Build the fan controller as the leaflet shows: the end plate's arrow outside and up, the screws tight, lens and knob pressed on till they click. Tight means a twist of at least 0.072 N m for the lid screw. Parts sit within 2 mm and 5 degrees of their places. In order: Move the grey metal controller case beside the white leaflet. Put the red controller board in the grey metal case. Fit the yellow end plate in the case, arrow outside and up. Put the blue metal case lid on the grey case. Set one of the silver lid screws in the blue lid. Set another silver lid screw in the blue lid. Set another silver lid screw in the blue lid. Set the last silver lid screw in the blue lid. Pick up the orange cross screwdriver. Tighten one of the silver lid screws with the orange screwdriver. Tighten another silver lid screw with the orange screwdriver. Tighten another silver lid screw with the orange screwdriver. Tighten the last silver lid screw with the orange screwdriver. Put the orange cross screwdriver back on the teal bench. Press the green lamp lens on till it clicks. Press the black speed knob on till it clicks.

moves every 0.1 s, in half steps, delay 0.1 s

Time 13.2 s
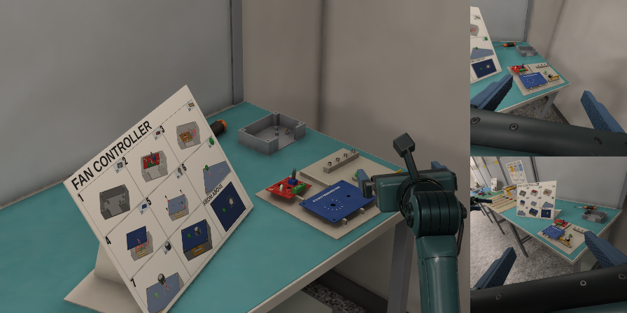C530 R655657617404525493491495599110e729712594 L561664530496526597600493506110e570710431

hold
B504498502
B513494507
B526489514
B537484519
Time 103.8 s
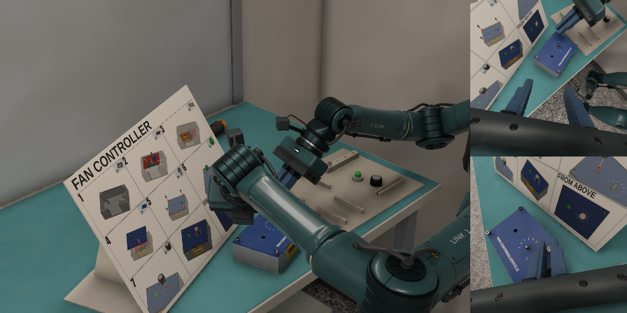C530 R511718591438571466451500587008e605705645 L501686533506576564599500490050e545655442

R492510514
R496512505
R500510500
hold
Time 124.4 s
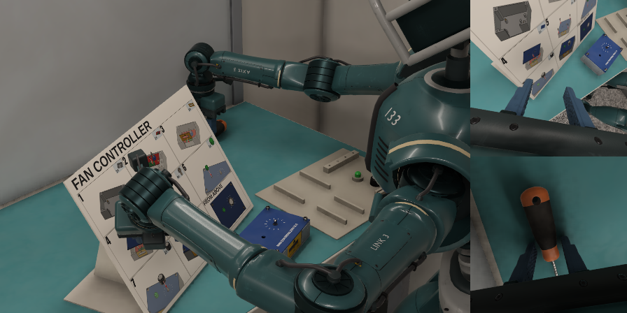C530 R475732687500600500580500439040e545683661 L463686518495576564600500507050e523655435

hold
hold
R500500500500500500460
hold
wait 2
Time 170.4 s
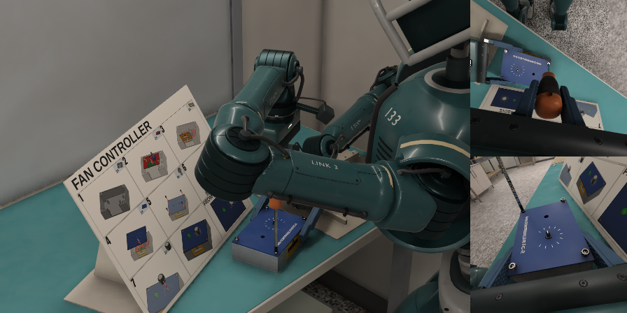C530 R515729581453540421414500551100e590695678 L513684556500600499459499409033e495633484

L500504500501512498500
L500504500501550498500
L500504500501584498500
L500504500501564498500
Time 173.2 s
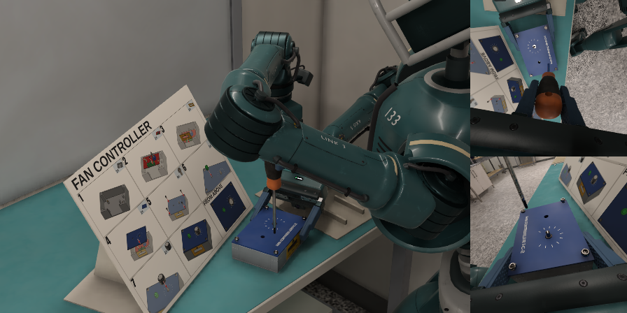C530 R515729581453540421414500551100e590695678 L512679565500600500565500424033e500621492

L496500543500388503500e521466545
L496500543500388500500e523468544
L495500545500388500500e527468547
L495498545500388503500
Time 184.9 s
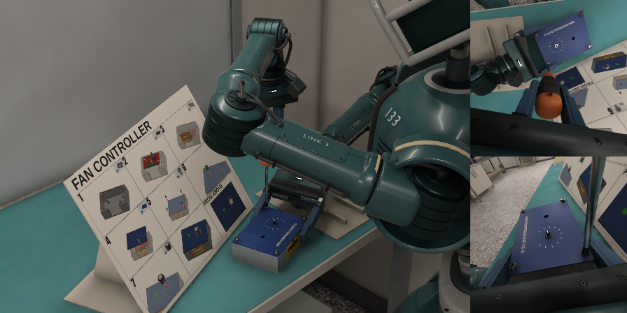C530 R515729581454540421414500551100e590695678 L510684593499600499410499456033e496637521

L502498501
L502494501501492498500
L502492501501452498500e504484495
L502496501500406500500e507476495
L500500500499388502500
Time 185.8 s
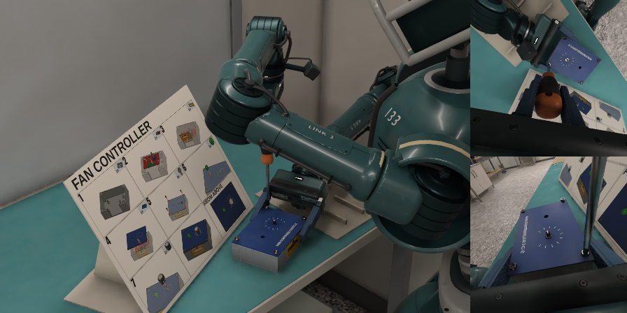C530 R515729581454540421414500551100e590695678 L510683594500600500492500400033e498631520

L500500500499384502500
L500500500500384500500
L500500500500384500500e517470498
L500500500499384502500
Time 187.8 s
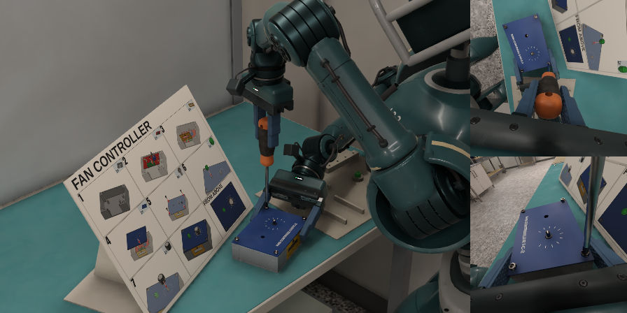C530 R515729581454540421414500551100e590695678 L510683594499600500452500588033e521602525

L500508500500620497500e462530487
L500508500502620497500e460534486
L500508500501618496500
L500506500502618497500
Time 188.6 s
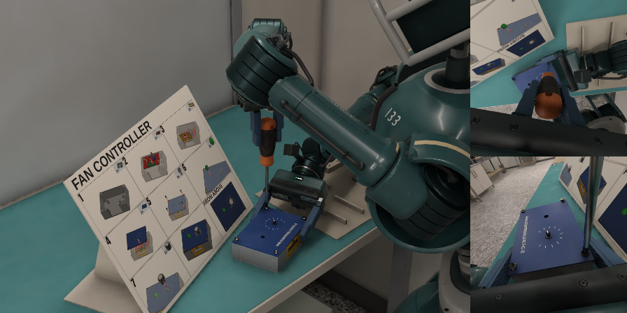C530 R515729581454540421414500551100e590695678 L510684594499600500596501529033e506616521

L502506501502618497500
L502506501501618496500
L500506500501620496500
L500506500502620494500e483532496
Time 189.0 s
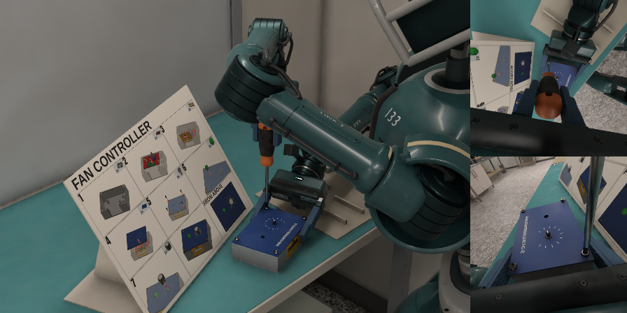C530 R515729581454540421414500551100e590695678 L510684594499600499583501444033e501623520

L500506500502618494500
L502506501501618496500
L502506501501618496500
L502506501501618496500
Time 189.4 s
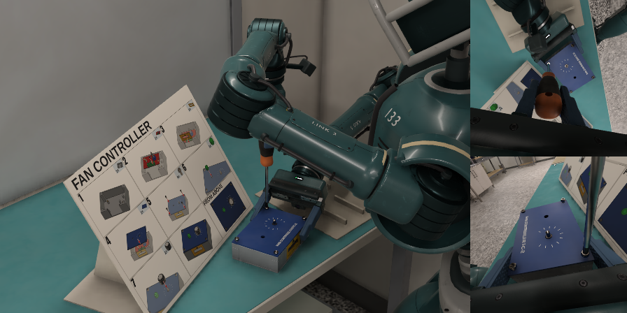C530 R515729581454540421414500551100e590695678 L510684593499600499508500400033e498629520

L502506501501618496500e490526500
L502506501501618496500
L500506500501612496500
L500506500501570496500
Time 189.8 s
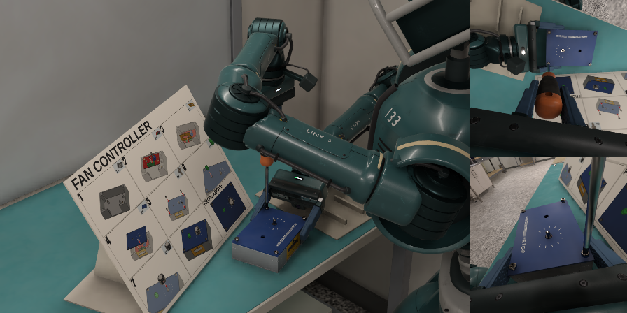C530 R515729581454540421414500551100e590695678 L510684593499600499427499431033e496635521

hold
L502506501501506498500
hold
L500504500
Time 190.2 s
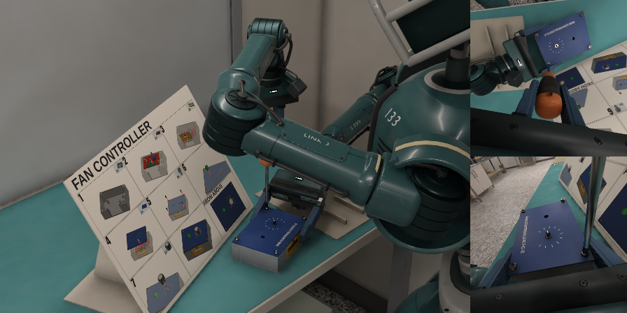C530 R515729581454540421414500551100e590695678 L510684593499600499410499456033e496637521

L500500500
L500494500502492497500
L502492501501452498500
L502494501501408498500e505478497
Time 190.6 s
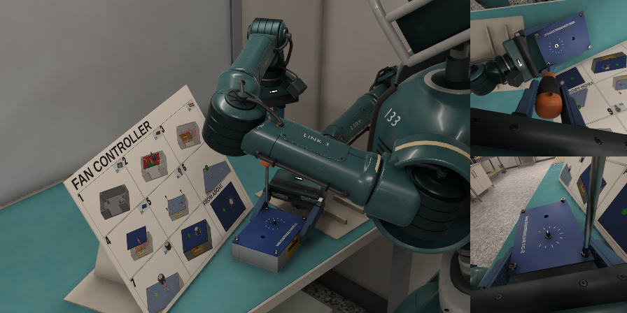C530 R515729581454540421414500551100e590695678 L510684593499600500411499454033e496636521

L499500502500388500500
L498500499499384502500
L500500500499384502500
L500500500499384502500e512470497
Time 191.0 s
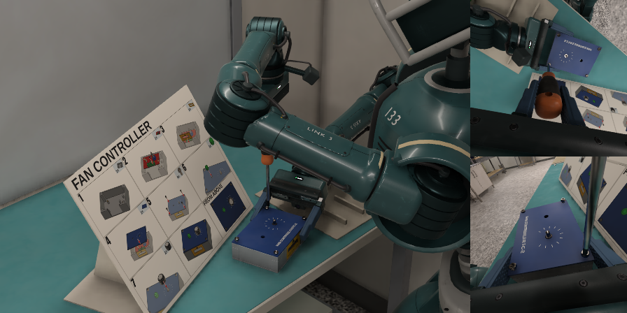C530 R515729581454540421414500551100e590695678 L510683594500600500470500405033e497632520

L500500500502384501500
L498500499500384503500
L498498499499384502500
L499500502499384502500e517468501
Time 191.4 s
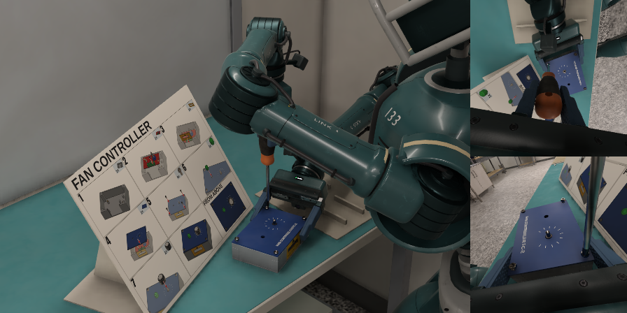C530 R515729581454540421414500551100e590695678 L510683594500600500555500417033e500626520

L500500500502384501500
L500500500500384503500
L500500500499384502500
L499500502499384502500e526466506
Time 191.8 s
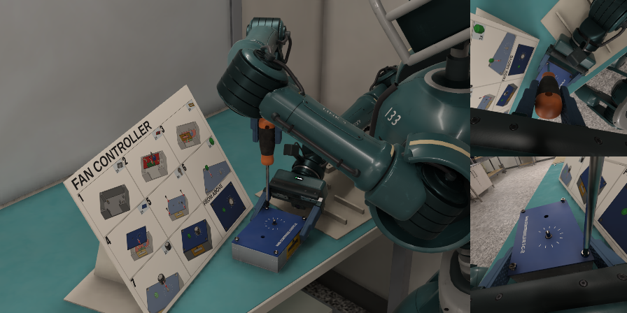C530 R515729581454540421414500551100e590695678 L510683594500600500600500491033e503619520

L500500500500384503500
L500500500500384503500
L498500499500384503500
L498500499499384502500e535464510
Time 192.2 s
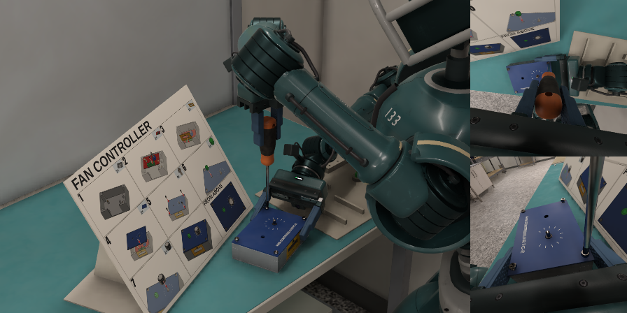C530 R515729581454540421414500551100e590695678 L510683594500600500569500572033e509612521

L500500500499384502500
L500498500499384502500
L498498499499384502500
L498500499500392503500
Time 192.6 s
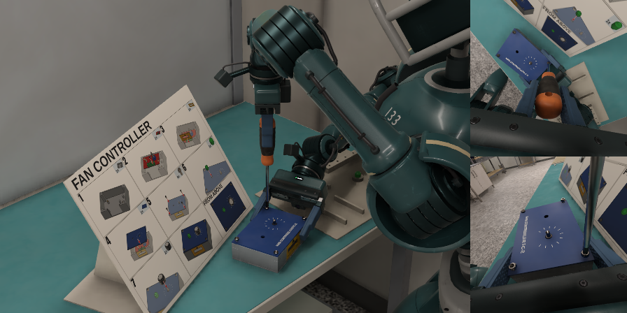C530 R515729581454540421414500551100e590695678 L510683594500600500487500599033e517605524

L500506500499434502500
L501510498500486500500
L501508498501546498500
L500508500500594497500e467524489
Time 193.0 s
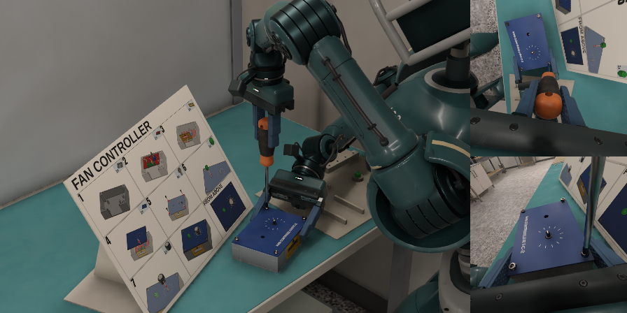C530 R515729581454540421414500551100e590695678 L510684594499600500441500581033e522601525

L500508500500614497500
L500508500500620497500
L500508500500620497500
L500508500501618496500
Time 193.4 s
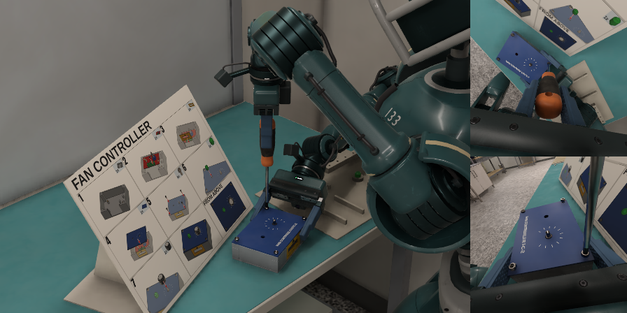C530 R515729581454540421414500551100e590695678 L510684594499600500516500599033e515607523

L500506500502618497500
L502506501502620497500e469534491
L502506501501620496500
L502506501501618496500
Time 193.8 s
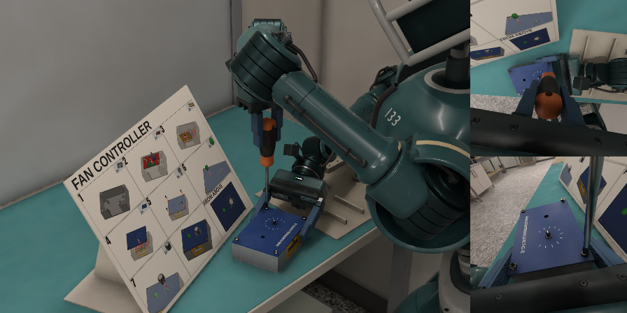C530 R515729581454540421414500551100e590695678 L510684594499600500587501549033e507614521

L500506500501620496500
L500506500501620496500e477534494
L500506500501618496500
L502506501501618496500
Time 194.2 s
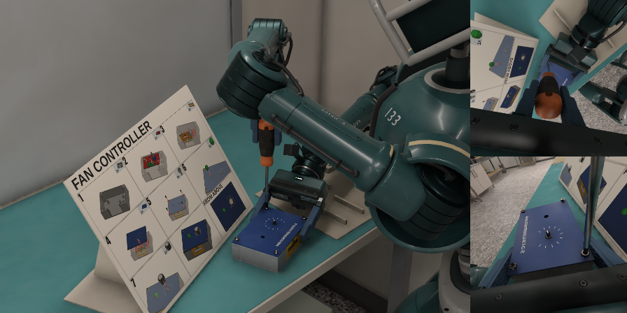C530 R515729581454540421414500551100e590695678 L510684594499600499593501463033e502621520

L502506501501618496500
L500506500502618494500e485530496
L500506500502620494500
L502506501501620496500
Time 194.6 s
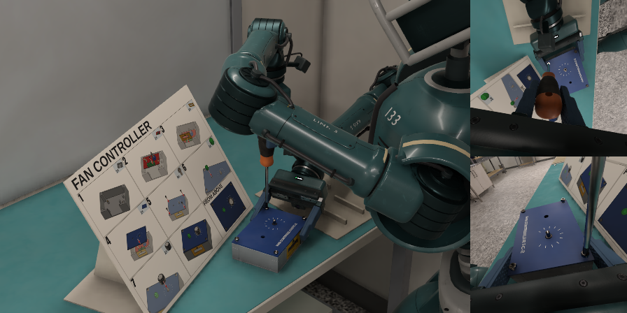C530 R515729581454540421414500551100e590695678 L510684594499600499530500405033e499628520

L502506501501618496500
L502506501501618496500
L500506500501618496500e490526497
L500506500501612496500
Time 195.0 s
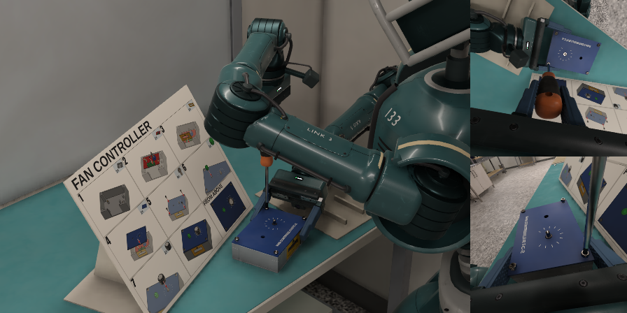C530 R515729581454540421414500551100e590695678 L510684594499600499444499417033e497634521

L500506500502570497500
hold
L502506501501506498500
hold
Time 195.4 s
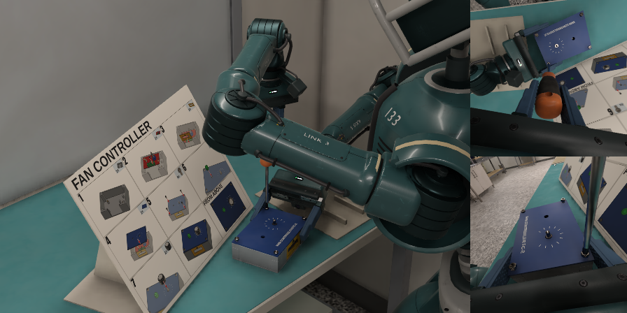C530 R515729581454540421414500551100e590695678 L510684593499600499410499456033e496636521

hold
L500500500
L500494500501492498500
L500492500501450498500
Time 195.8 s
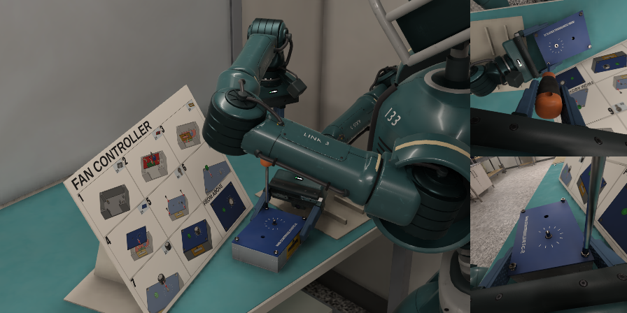C530 R515729581454540421414500551100e590695678 L510684593499600499410499456033e496636521

L502496501501408498500
L499500502500388500500e508476496
L498500499499384502500
L500498500499384502500
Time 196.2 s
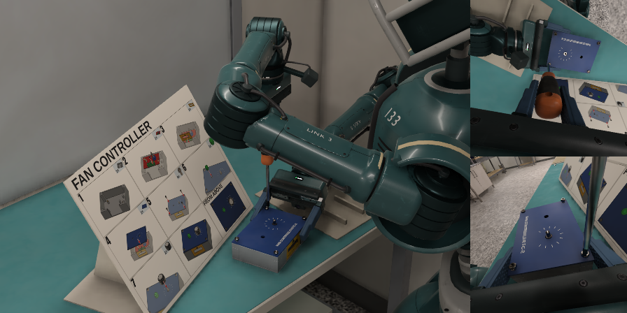C530 R515729581454540421414500551100e590695678 L510683594500600500459500409033e497633520

L500500500500384503500
L500500500500384503500e512470497
L500500500500384500500
L500500500500384500500
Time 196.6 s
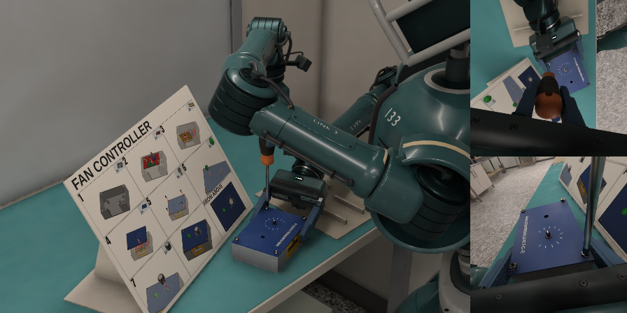C530 R515729581454540421414500551100e590695678 L510683594500600500546500411033e499627520

L498500499499384502500
L500500500499384502500e520464501
L500500500500384503500
L500500500500384503500
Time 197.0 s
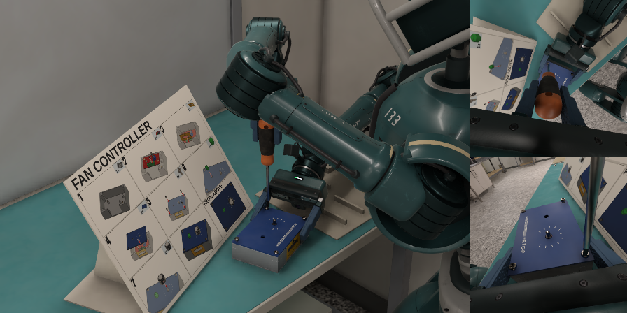C530 R515729581454540421414500551100e590695678 L510683594500600500598500480033e503621520

L498500499499384502500
L498500499499384502500e528466507
L500500500499384502500
L500500500499384502500
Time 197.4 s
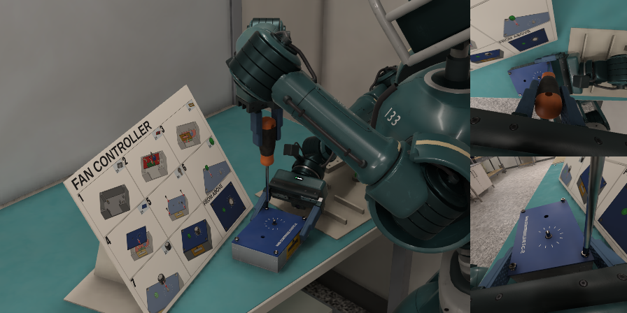C530 R515729581454540421414500551100e590695678 L510683594500600500576500564033e508614521

L500500500499384502500
L500500500499386502500e538466513
L500498500499384502500
L500498500499384502500
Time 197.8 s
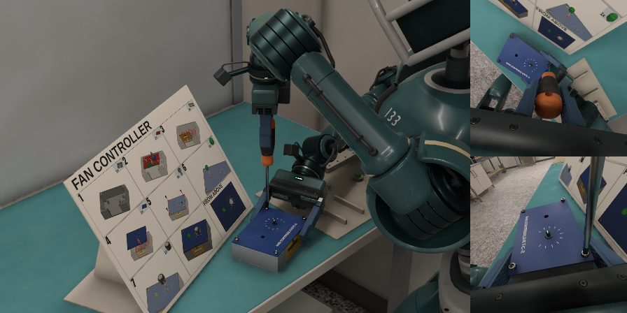C530 R515729581454541421414500551100e590695678 L510683594500600500498500600033e515606523

L498500499500392503500
L498506499500434503500
L501510498500486500500
L500508500498548499500
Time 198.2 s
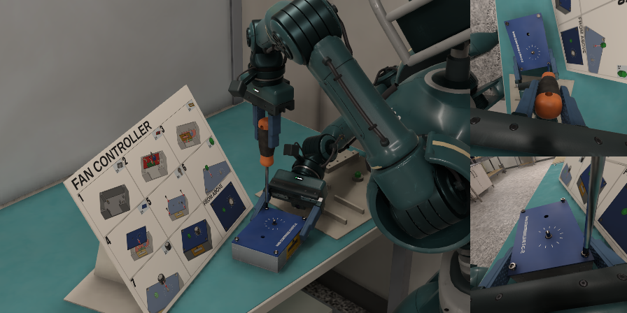C530 R515729581454541421414500551100e590695678 L510684594499600500440499580033e522601526

L500508500500596497500
L500508500500614497500
L500508500500618497500e462532487
L500508500501618496500e462532487
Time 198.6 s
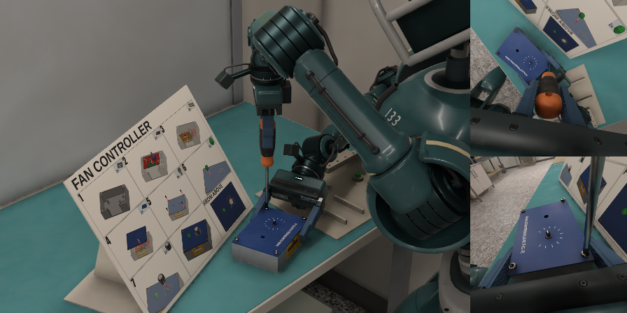C530 R515729581454540421414500551100e590695678 L510684594499600500504500600033e516606524

L500508500502620497500e462536487
L500508500502620497500e463538488
L500508500501620496500e466538491
L500506500501618496500
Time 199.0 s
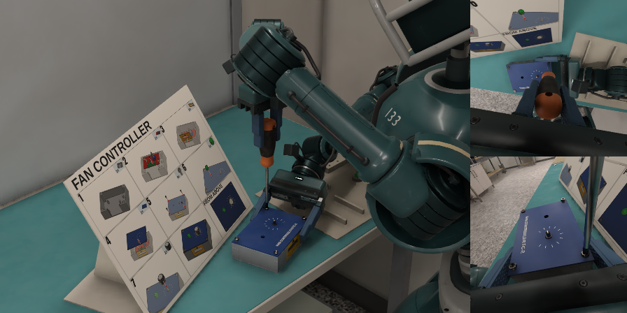C530 R515729581454540421414500551100e590695678 L510684594499600500581501559033e509612521

L502506501502618497500
L502506501502618497500
L502506501501620496500
L499506502501620496500e478536495
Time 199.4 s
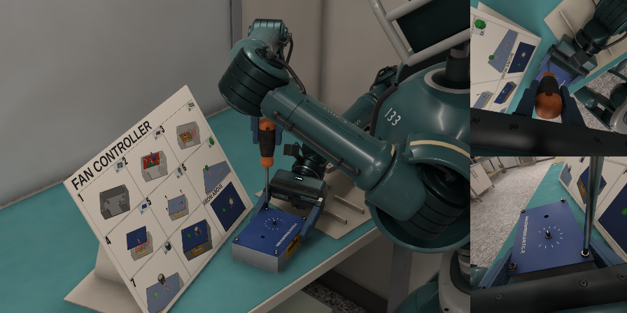C530 R515729581454540421414500551100e590695678 L510684594499600499597501474033e503620520

L500506500501620496500
L502506501501618496500
L502506501501618496500
L500506500502620494500e486530499
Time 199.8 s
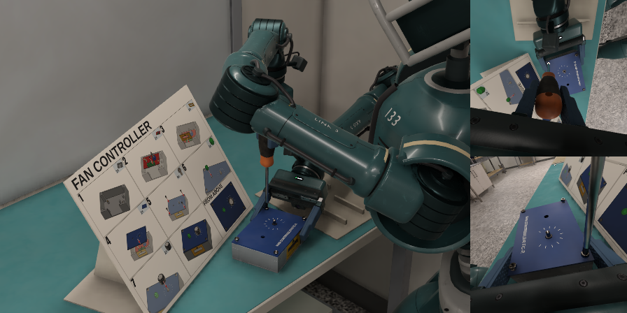C530 R515729581454540421414500551100e590695678 L510684594499600499540500408033e500626520

L500506500502618494500
L502506501501618496500
L502506501501618496500
L502506501501620496500
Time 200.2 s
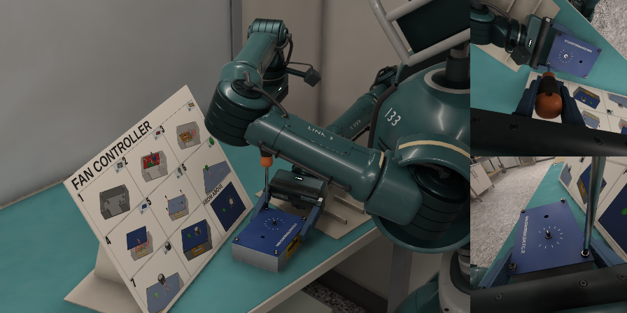C530 R515729581454540421414500551100e590695678 L510684593499600499454499411033e497632521

L500506500501612496500e491524498
L500506500501568496500
L502506501501524496500
hold
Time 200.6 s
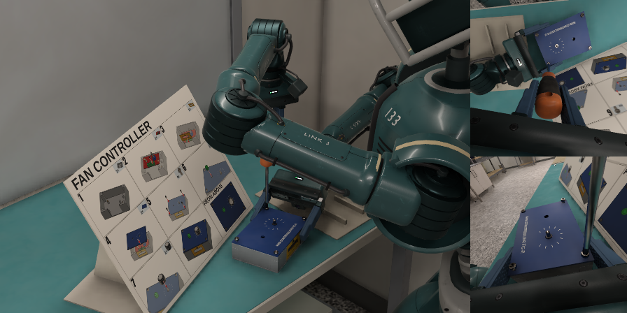C530 R515729581454540421414500551100e590695678 L510684593499600499410499456033e496636521

L502506501
L502504501
L502500501
L502494501501494498500
L502492501501454498500
L500494500501408498500
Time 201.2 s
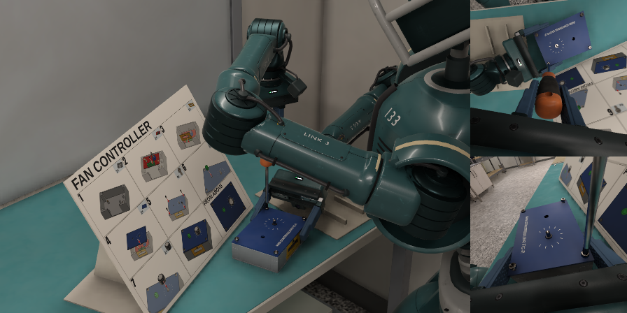C530 R515729581454541421414500551100e590695678 L510684593499600499411499454033e496636521

L498500499500388500500
L498500499500384503500e509472495
L500500500500384503500
L500500500500384500500
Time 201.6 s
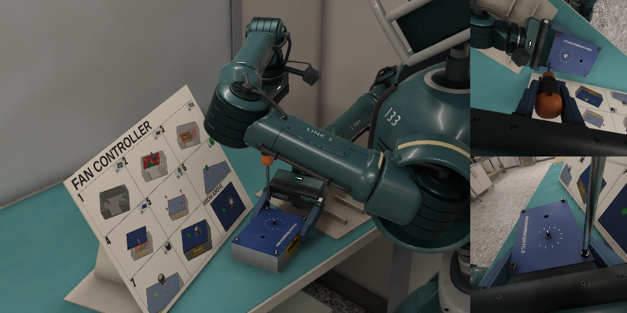C530 R515729581454540421414500551100e590695678 L510683594500600500470500405033e497632520

L500500500500384500500
L498500499499384502500e514468498
L500500500499384502500
L500500500499384502500
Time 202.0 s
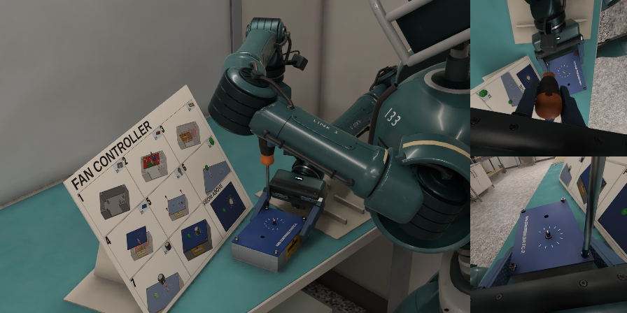C530 R515729581454541421414500551100e590695678 L510683594500600500555500417033e500626520

L498500499499384502500
L500500500500384503500e522466502
L500500500500384503500
L500500500499384502500
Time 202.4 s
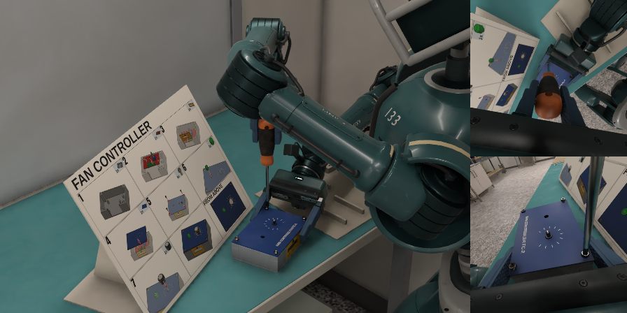C530 R515729581454541421414500551100e590695678 L510683594500600500600500491033e504619520

L498500499499384502500e528466507
L498500499500384503500
L500498500500384503500
L500498500499384502500
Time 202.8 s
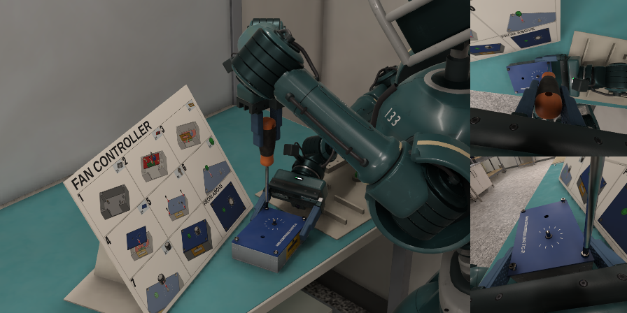C530 R515729581454541421414500551100e590695678 L510683594499600500569500572033e509612521

L500500500499384502500e538466513
L500500500499384502500
L498500499499384502500
L498500499500392503500
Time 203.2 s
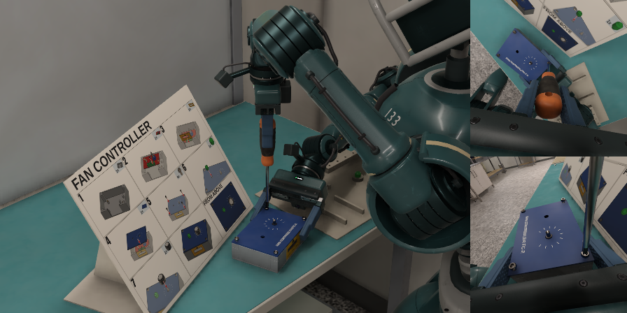C530 R515729581454541421414500551100e590695678 L510683594500600500487500599033e517605524

L500506500502434501500
L500510500500486500500
L500508500498546499500
L500508500500594497500
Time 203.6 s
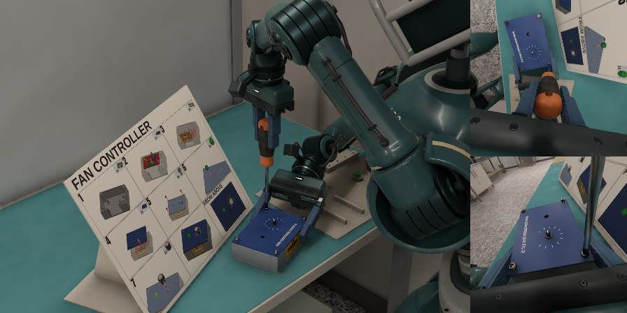C530 R515729581454541421414500551100e590695678 L510684594499600500441500581033e522602526

L501508498500616497500e460528486
L500508500501620498500e462530487
L500508500501620498500e460534486
L500508500501620496500e460538489
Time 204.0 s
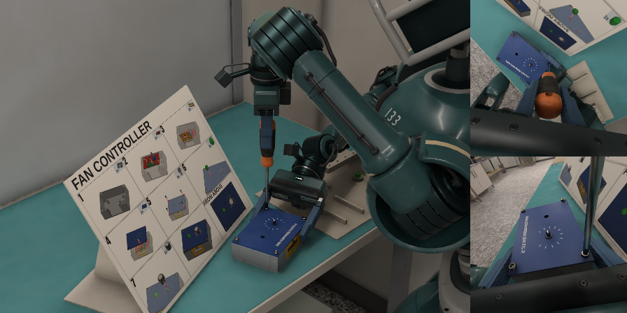C530 R515729581454540421414500551100e590695678 L510684594499600500515500599033e515607523

L500508500501618496500
L500508500502620497500
L500508500502620497500
L502508501501620496500
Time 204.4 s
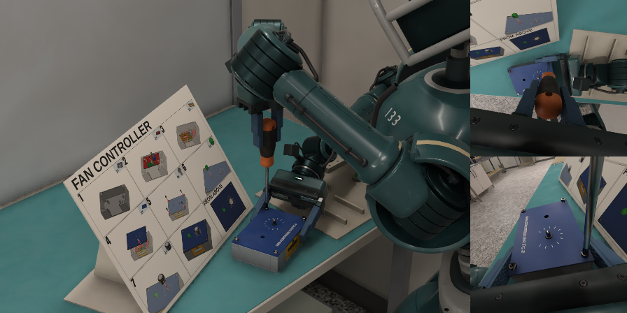C530 R515729581454540421414500551100e590695678 L510684593499600500586501550033e507614521

L500506503501622496500e477536497
L502506501501622496500
L502506501502622497500
L502506501501622496500
